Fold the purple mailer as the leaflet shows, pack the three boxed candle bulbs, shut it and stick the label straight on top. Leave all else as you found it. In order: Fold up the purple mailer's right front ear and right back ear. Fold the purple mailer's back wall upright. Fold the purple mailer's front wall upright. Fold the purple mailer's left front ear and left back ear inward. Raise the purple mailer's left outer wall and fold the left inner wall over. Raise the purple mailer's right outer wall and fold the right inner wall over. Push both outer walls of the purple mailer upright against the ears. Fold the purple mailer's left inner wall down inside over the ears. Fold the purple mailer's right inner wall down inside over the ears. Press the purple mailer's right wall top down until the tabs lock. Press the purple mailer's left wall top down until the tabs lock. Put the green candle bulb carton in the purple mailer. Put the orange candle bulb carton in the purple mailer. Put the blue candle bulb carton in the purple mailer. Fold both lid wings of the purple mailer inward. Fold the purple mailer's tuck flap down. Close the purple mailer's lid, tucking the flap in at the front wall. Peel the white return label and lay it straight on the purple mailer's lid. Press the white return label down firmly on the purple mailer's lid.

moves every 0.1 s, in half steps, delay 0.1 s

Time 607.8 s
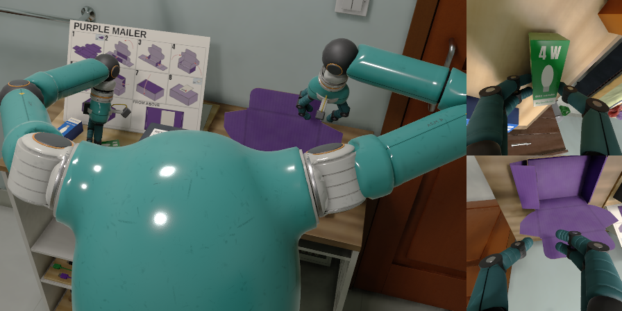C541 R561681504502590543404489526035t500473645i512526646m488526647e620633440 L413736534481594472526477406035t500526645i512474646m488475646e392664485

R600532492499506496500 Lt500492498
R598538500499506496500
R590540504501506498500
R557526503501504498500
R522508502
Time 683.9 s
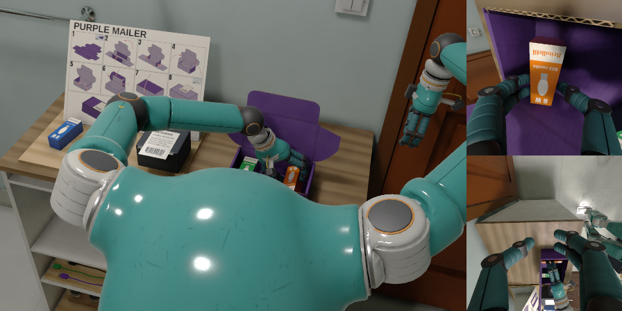C541 R612690499488599502476500403030t500476645i512523647m488523647e626626424 L548736509554584510416551521044t500531645i512471647m488470647e448668481

hold
hold
hold
L500496500
L499488502
L498478501
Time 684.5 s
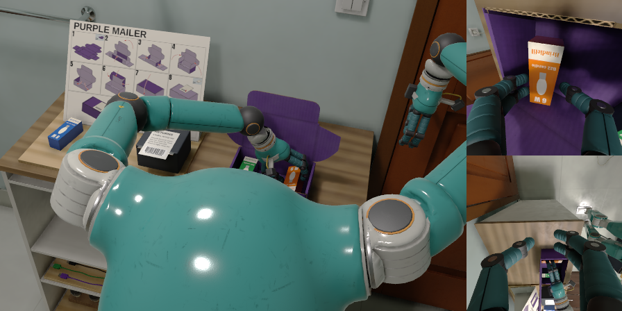C541 R612690499488599502476500403030t500476645i512523647m488523647e626626424 L548735509554584510416551521047t500533645i512468647m488469647e448668481

L496470501
L492464500501500504500
L484448500503500513500
L475434499507500521500
L469426498508500525500
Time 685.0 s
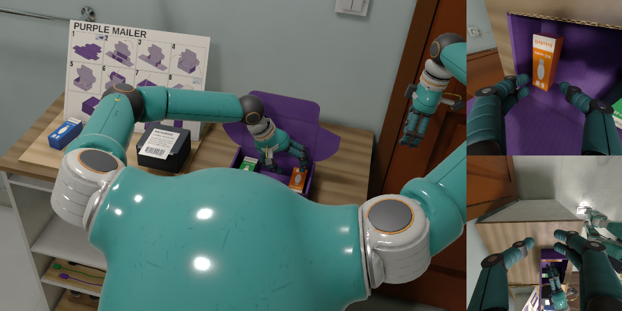C541 R612690499488599502476500403030t500476645i512523647m488523647e626626424 L546726510550586511414547521047t500533645i512468647m488469647e446661482

L461432498508500525500e496430505
L436454505504502516500e465450501
L409482514502502509500e429474495
L393496520500502506500e413488491
L393496520500502506500e414488487
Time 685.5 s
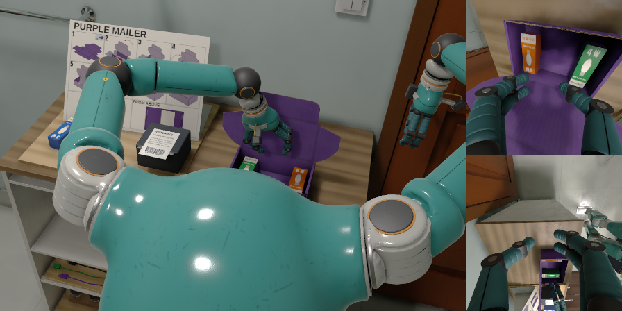C541 R612690499488599502476500403030t500476645i512523647m488523647e625625424 L531713511535592516408531524048t500533645i512468647m488469647e438647483

L395494519502502507500e418486482
L396496517502502507500e421484476
L394496516502502507500
L394498516502504509500
L394498516502504509500
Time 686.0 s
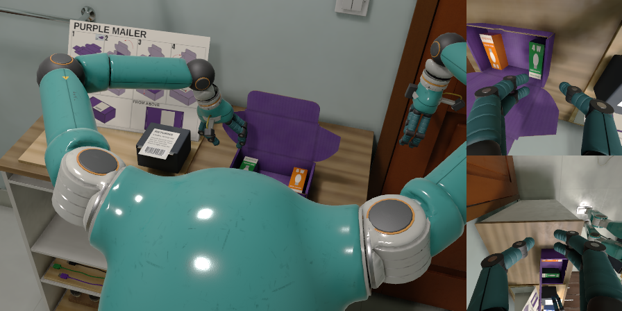C541 R612690499488599503476500403030t500476645i512523647m488523647e626625424 L502712516530594518407525526048t500533645i512468647m488469647e416644477

L394498516502502509500
L394500516504502509500
L394500516504504509500e446482462
L394500516502504509500e450480461
L394500516502502509500e455484461
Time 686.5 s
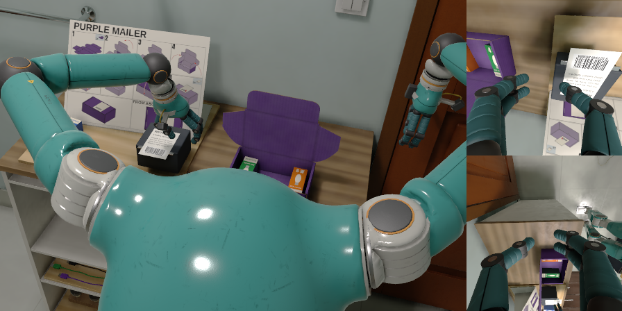C541 R612690499488599502476500403030t500476645i512523647m488523647e626626424 L473711520523595519406517530048t500533645i512468647m488469647e399640467

L394500516502502509500e457488461
L394500516504502507500e459488460
L394504515502502509500
L393498518504502507500
L394502516502502507500
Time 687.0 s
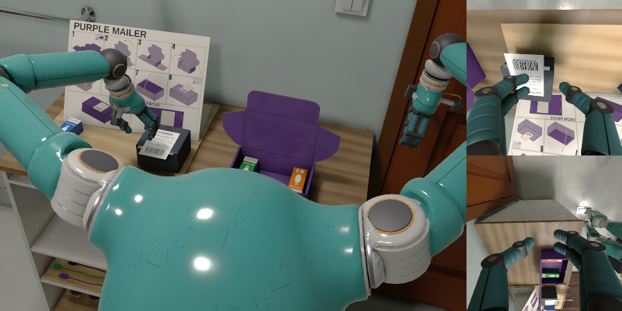C541 R612690499488599502476500403030t500476645i512523647m488523647e626625424 L445711525517596521406509532048t500533645i512468647m488469647e388637457

L394502516504502507500
L394502516504502509500
L393502518502502507500
L395502519501502504500
L400504516501502504500e493494488
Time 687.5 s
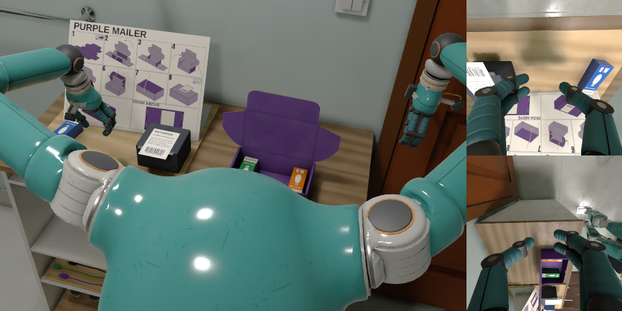C541 R612690499488599502476500403030t500476645i512523647m488523647e625626424 L416712530511597523406502535048t500533645i512468647m488469647e382636449

L439502510e497498495
L480500505501500502500e499500498
hold
hold
L500498500
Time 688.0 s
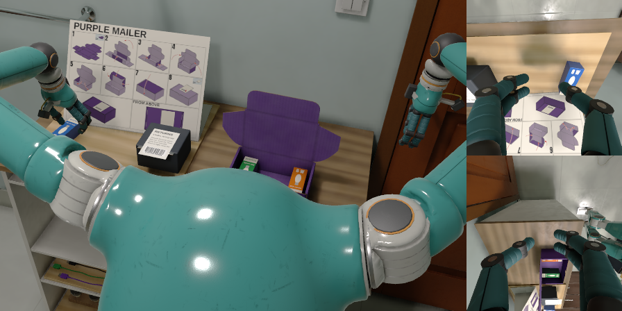C541 R612690499488599502476499403030t500476645i512523647m488523647e626626424 L402713532509597524406500535048t500533645i512468647m488469647e381636448

hold
B500502499
B501507497
B502514495
B503521492
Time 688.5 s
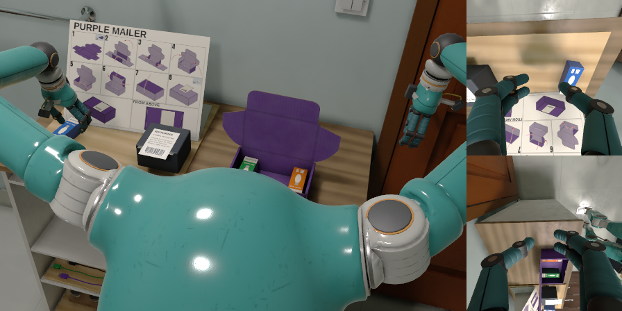C541 R612690499488599503476500403030t500476645i512523647m488523647e625626424 L402712532509597524407500536048t500533645i512468647m488469647e380636448

B504527490
B505532488
B506533488
B505533488
B505531489
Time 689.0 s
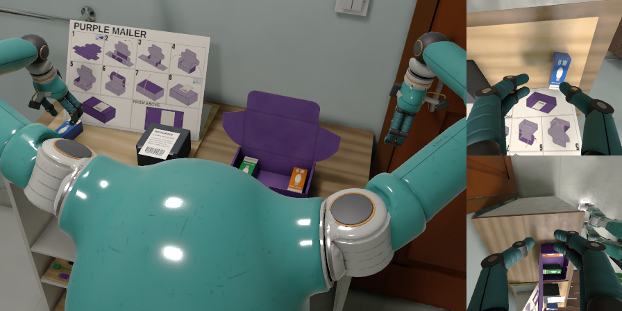C541 R602690500489599503472500404030t500476645i512523647m488523647e613626424 L394712542510597524408500539048t500533645i512468647m488469647e369636458

B504527489
B503522491
B502515494
B501508497
hold
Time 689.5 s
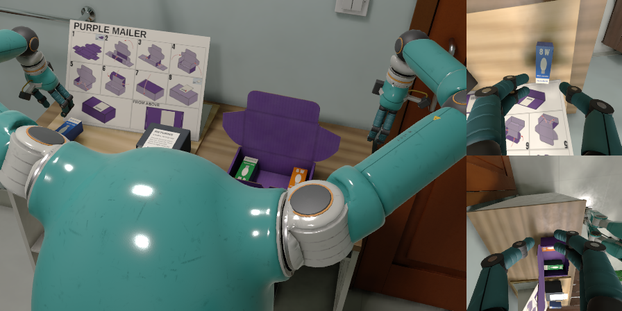C541 R594690502489599503469500405030t500476645i512523647m488523647e601626426 L387713551511597523409500542048t500533645i512468647m488469647e359636468

hold
hold
hold
hold
L503530503500502500500t500501500m500499500
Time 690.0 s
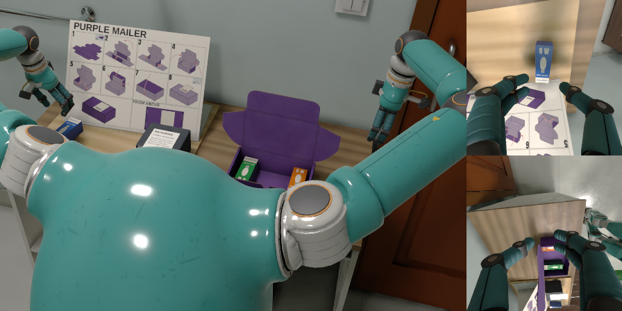C541 R594690502489599503468500405030t500476645i512523647m488523647e601626425 L387713551511597523410500543048t500533645i512468647m488469647e359636468

L507560504
L509574505500502500500
L507566504500502500500
L505552504500502500500
L503542503
